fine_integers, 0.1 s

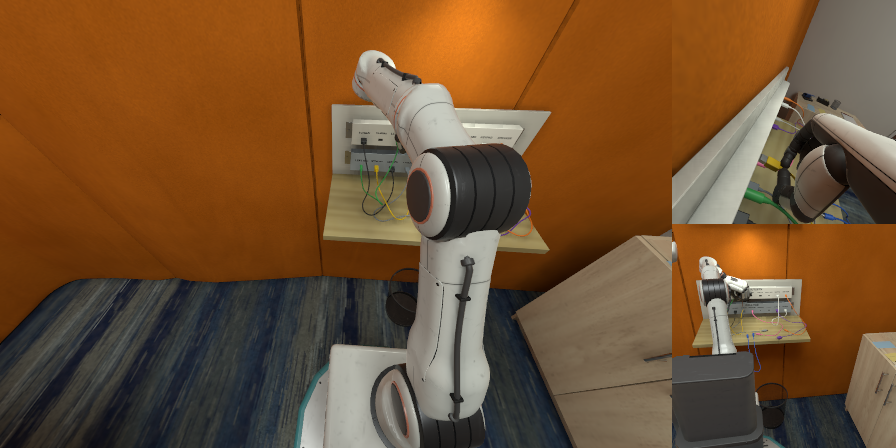R 693 -52 1030, 22 -13 -97, -11 -99 11, 0, tips 24 55 154, 27 77 157, 9 63 94, -14 59 84, -31 58 76. Base. Camera 21 162 1418, 67 4 -74, 7 -100 0
69318,-5204,103045,29949,-1535,3429,0,2417,5518,15420,2666,7661,15679,870,6292,9450,-1395,5942,8373,-3068,5763,7578,0,0,0

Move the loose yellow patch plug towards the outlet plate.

69579,-5220,103177,29946,-1546,3555,0,2456,5839,15288,2650,7354,15547,870,6328,9295,-1492,5983,8232,-3015,5774,7579,12,6,1
